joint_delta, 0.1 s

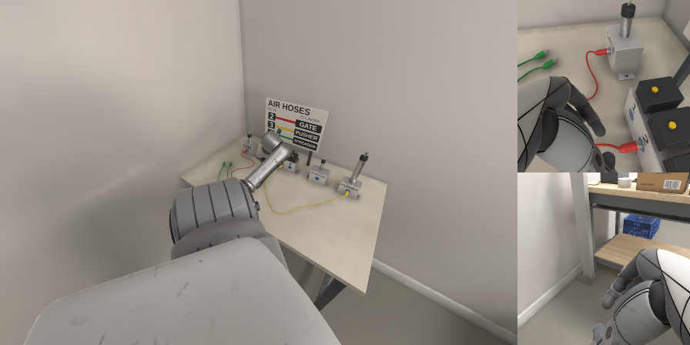R joints -6 32 -21 135 -1 -74 87, 505 -271 910, 37 44 -82, 77 -64 0, 10, tips 17 32 122, 18 70 124, 7 47 80, -11 44 72. L joints 1 38 30 91 7 -91 116, 411 797 889, 55 11 -83, 62 -72 31, 11, tips 17 -31 122, 18 -70 123, 7 -47 80, -11 -43 71. Torso joints 776. Base. Head 70 41. Camera 81 81 1483, 25 71 -66, 94 -34 0

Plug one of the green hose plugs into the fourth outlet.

R500500500499500500500501t499499500i500501500m500500500r500500500 L486500503524509485502500t500500500i500499500m500500500r500500500 B500500500 E500500
